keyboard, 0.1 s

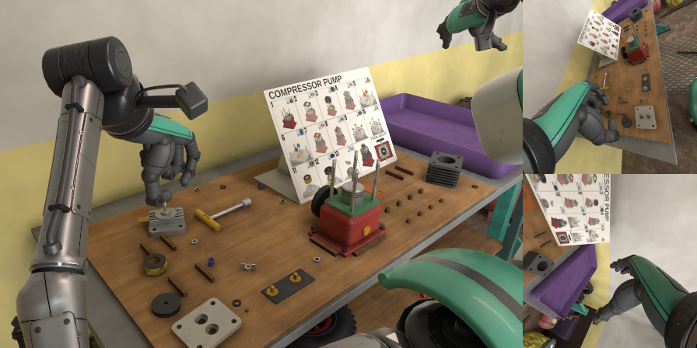R 463 172 962, 60 59 54, -70 6 71, 96, tips 15 -12 123, 21 106 124, 4 106 125, -13 107 122, -28 104 102. L -116 293 506, 0 100 0, -35 0 -94, 18, tips 17 -24 106, 17 -70 107, 7 -43 74, -10 -41 66, -22 -39 60. Base. Camera 578, 0 46 89, 100 -1 0

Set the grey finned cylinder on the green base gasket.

R> d3 f7 s2 k3 q2 j4
